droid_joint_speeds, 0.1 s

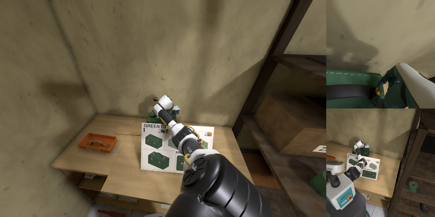R joints 30 42 49 0 -73 72, 412 -709 946, 0 -1 -100, -3 -100 1, 15, tips 15 26 125, 15 67 126, 7 45 64, -10 41 57, -22 41 53. Torso joints 451. Base. Head -54 37. Camera 43 -77 1568, 46 -65 -60, -81 -58 0

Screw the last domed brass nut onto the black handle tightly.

[-0.92, 0.59, 0.76, 1.42, 0.98, -1.60, 0.84, 0.000, 0.000, 0.000, 0.000, 0.000, 0.000, -0.010, 0.010, 0.001, 0.000, 0.000, 0.000, 0.007, -0.013, 0.031, 0.000, 0.000, 0.000, 0.00, 0.00, 0.00]
